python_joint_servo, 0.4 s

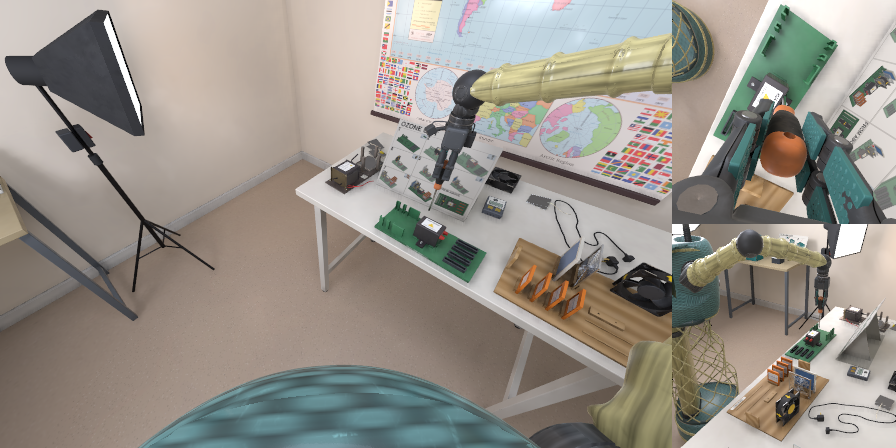R joints 135 44 33 95 -59 -68 -30, 777 -373 288, 0 0 -100, 86 -50 0, 31. Torso joints 801. Camera 131 -5 731, 70 -4 -72, -5 -100 0
arm.servo_j([2.354, 0.762, 0.576, 1.663, -1.032, -1.189, -0.530])
arm.gripper.move(0.031)
torso.move(0.801)

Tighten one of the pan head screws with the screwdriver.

arm.servo_j([2.293, 0.835, 0.592, 1.653, -1.108, -1.186, -0.857])
arm.gripper.move(0.022)
